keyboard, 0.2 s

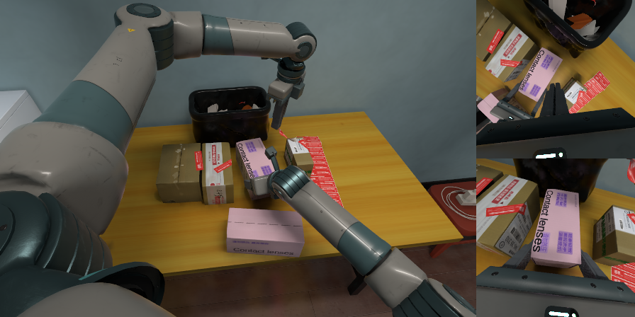R 77 662 552, -18 73 66, 96 0 26, 93. L 118 497 643, -8 99 8, 57 -2 82, 2. Camera 705, 0 71 70, 100 0 0

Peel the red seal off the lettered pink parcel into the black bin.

R> a3 w1 x10 L> d47 f62 s66 k10 q14 l5 z2
